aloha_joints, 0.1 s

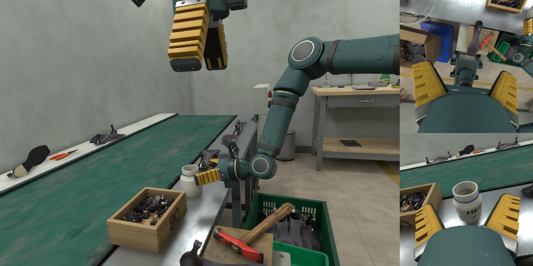R joints 34 70 13 100 -21 -67 152, 670 -287 85, 98 -7 -19, -7 -100 0, 87. L joints -21 27 -1 96 -20 66 30, 532 70 403, 0 0 -100, 0 -100 0, 87. Torso joints 118. Camera 434 378 400, 33 -91 -25, -95 -32 -6
[-0.370, 0.477, -0.024, 1.669, -0.350, 1.144, 0.518, 1.00, 0.589, 1.213, 0.221, 1.747, -0.359, -1.167, 2.655, 1.00, 0.118]

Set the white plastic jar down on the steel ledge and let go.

[-0.370, 0.478, -0.024, 1.672, -0.351, 1.140, 0.519, 1.00, 0.596, 1.117, 0.220, 1.903, -0.344, -1.230, 2.641, 1.00, 0.119]
